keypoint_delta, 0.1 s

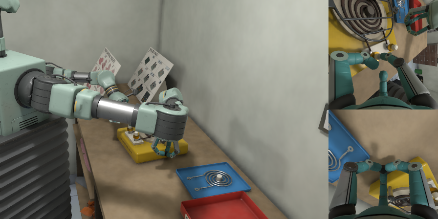R 61 679 1108, 0 100 0, -72 0 69, 11, tips 0 -13 132, 11 7 132, -13 8 132. L -102 638 1289, 55 65 -52, 46 -76 -46, 9, tips 0 0 147, 16 -9 108, -17 -9 108. Base. Camera 756, 3 40 92, 100 -8 0

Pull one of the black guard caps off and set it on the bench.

R500531447491500506510500492t500508495i489494492m512493490 L500519500504496496490514509t500481489i500500500m500500500 B500500500
